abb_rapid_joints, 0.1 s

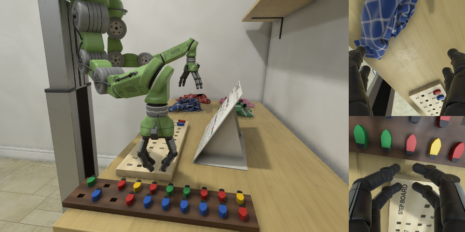R joints 51 -5 62 47 132 132 -100, 365 -547 75, 0 1 -100, -100 0 0, 18, tips 18 -17 146, 18 17 146, -18 16 146, -18 -17 146. L joints 15 -4 82 37 117 152 -121, 520 311 189, 0 0 -100, 73 -68 0, 126, tips 18 74 147, 18 -74 147, -18 -74 147, -18 74 147. Torso joints 711. Base. Camera 406 -1120 379, 1 96 -27, 100 0 1
T_ROB_R: MoveAbsJ [51.3,-4.6,61.5,47.1,132.3,132.0,-99.5], vmax, fine, tool0;
T_ROB_R: g_MoveTo 18.0;
T_ROB_R: Set_thumb [18.4,-17.3,146.3];
T_ROB_R: Set_index [18.4,16.7,146.2];
T_ROB_R: Set_middle [-18.4,16.4,146.1];
T_ROB_R: Set_ring [-18.4,-16.7,146.0];
T_ROB_L: MoveAbsJ [14.8,-4.4,81.6,37.2,117.0,151.8,-121.0], vmax, fine, tool0;
T_ROB_L: g_MoveTo 126.1;
T_ROB_L: Set_thumb [18.4,74.0,146.6];
T_ROB_L: Set_index [18.4,-74.1,146.5];
T_ROB_L: Set_middle [-18.4,-74.1,146.5];
T_ROB_L: Set_ring [-18.4,74.1,146.5];
Set_torso [711.0];
Set_base [0.0,0.0,0.0];

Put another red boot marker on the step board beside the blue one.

T_ROB_R: MoveAbsJ [54.6,2.5,53.8,45.2,135.5,126.6,-92.0], vmax, fine, tool0;
T_ROB_R: g_MoveTo 18.1;
T_ROB_R: Set_thumb [18.4,-17.4,146.3];
T_ROB_R: Set_index [18.4,16.6,146.5];
T_ROB_R: Set_middle [-18.4,16.7,146.2];
T_ROB_R: Set_ring [-18.4,-17.0,146.1];
Set_base [-0.1,0.0,0.0];
